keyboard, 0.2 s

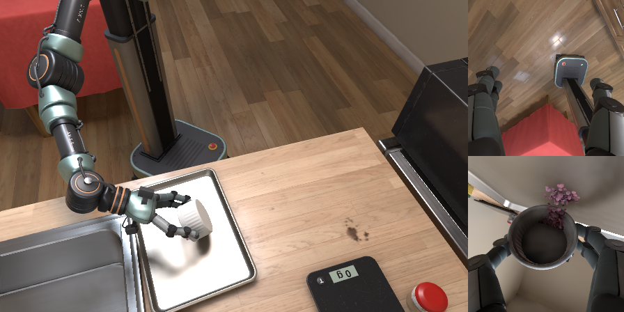R -104 699 376, 89 45 -2, -18 39 90, 80, tips 0 -53 146, 12 45 147, -12 44 147. L 224 461 1292, 0 100 0, -48 0 -88, 126, tips 0 75 145, 12 -74 147, -12 -74 147. Camera 763, 0 78 63, 100 1 0

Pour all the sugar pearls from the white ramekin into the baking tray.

R> a2 r1 i5 e3 l2 x15
